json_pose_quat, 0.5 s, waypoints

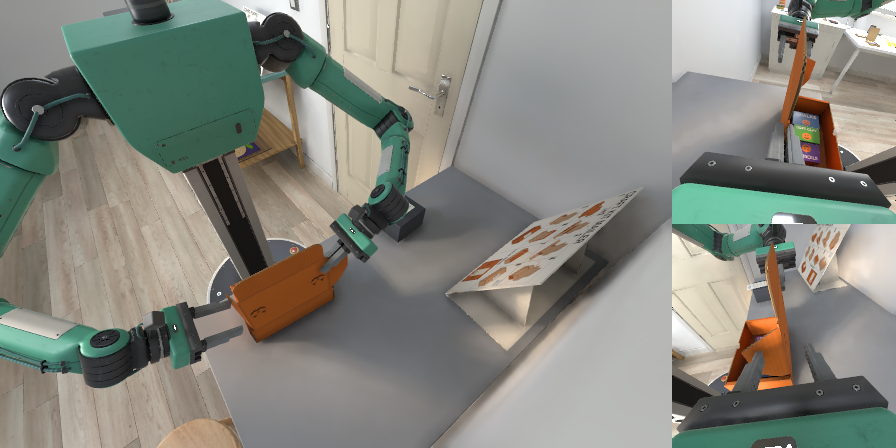R 481 -156 956, 3 91 -42, 100 -3 0, 59. L 496 73 961, -4 -87 -49, -100 4 1, 3. Base. Camera 848 -106 1557, -56 35 -75, 58 81 -5
{"right": {"position": [0.481, -0.156, 0.956], "rotation": [0.373, -0.606, -0.587, -0.386], "gripper": 0.059}, "left": {"position": [0.496, 0.073, 0.961], "rotation": [0.366, 0.601, -0.621, 0.345], "gripper": 0.003}, "base": [0.000, 0.000, 0.000]}

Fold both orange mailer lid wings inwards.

{"right": {"position": [0.494, -0.107, 0.955], "rotation": [0.374, -0.606, -0.586, -0.387]}, "left": {"position": [0.497, 0.073, 0.961], "rotation": [0.364, 0.605, -0.616, 0.348], "gripper": 0.000}}
